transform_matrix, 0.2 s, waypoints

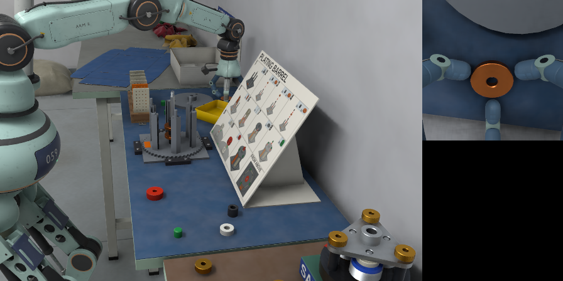R 506 467 3, 0 0 -100, 0 100 0, 51, tips 0 -33 134, 29 17 135, -29 17 134. Base. Camera 585 -1061 556, -8 90 -43, 99 10 3
matrix: -1.000 0.002 0.004 0.506 0.002 1.000 0.003 0.467 -0.004 0.003 -1.000 0.003; gripper: 0.051; thumb: 0.000 -0.033 0.134; index: 0.029 0.017 0.135; middle: -0.029 0.017 0.134
base: 0.000 0.000 0.000

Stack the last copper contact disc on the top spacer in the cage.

matrix: -1.000 0.003 0.005 0.506 0.003 1.000 0.004 0.467 -0.005 0.004 -1.000 -0.002; thumb: 0.000 -0.034 0.134
